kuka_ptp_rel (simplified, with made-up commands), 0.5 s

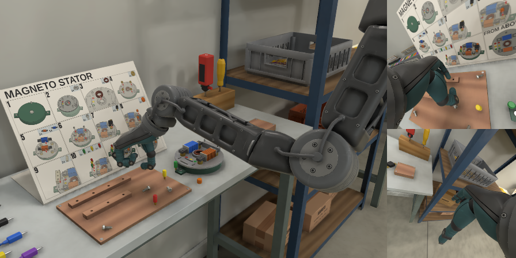R joints 77 31 -103 130 33 -91 103, 384 -29 169, 0 0 -100, 100 1 0, 96, tips 15 -12 123, 21 106 124, 4 106 125, -13 107 122. L joints -19 27 40 97 13 -67 34, 325 699 48, 0 0 -100, -45 -89 0, 16, tips 17 -25 106, 17 -68 108, 7 -43 74, -10 -40 66. Torso joints 468. Base. Camera -501 780 529, 88 -25 -41, -27 -96 1

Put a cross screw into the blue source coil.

L: PTP_REL {A1 6.14, A2 0.18, A3 -7.67, A4 -5.36, A5 -3.31, A6 2.91, A7 0.44}
